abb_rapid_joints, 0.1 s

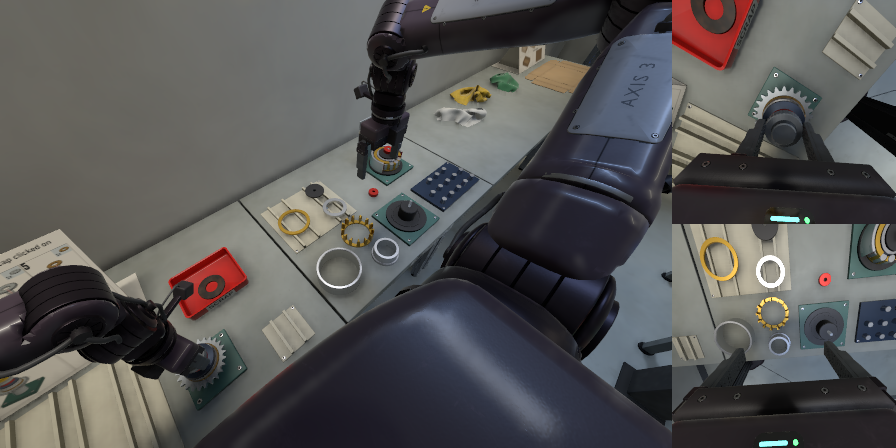R joints -12 125 2 103 -69 30 114, 416 -463 281, 0 0 -100, 0 -100 0, 110. L joints 96 34 -111 119 -72 -4 110, 374 106 118, 0 0 -100, -89 -45 0, 51. Torso joints 831. Base. Camera 111 -52 675, 46 -41 -79, -66 -75 0
T_ROB_R: MoveAbsJ [-12.2,124.8,1.9,103.4,-69.0,30.0,113.6], vmax, fine, tool0;
T_ROB_R: g_MoveTo 110.0;
T_ROB_L: MoveAbsJ [96.0,34.0,-111.0,118.5,-71.9,-4.1,110.0], vmax, fine, tool0;
T_ROB_L: g_MoveTo 51.0;
Set_torso [831.0];
Set_base [0.0,0.0,0.0];

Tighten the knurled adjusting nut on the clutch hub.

T_ROB_R: MoveAbsJ [-12.3,124.9,1.9,103.4,-68.9,30.1,113.6], vmax, fine, tool0;
T_ROB_L: MoveAbsJ [96.4,33.6,-111.5,118.4,-71.5,-3.8,103.1], vmax, fine, tool0;
T_ROB_L: g_MoveTo 41.2;
Set_base [0.0,0.1,0.0];
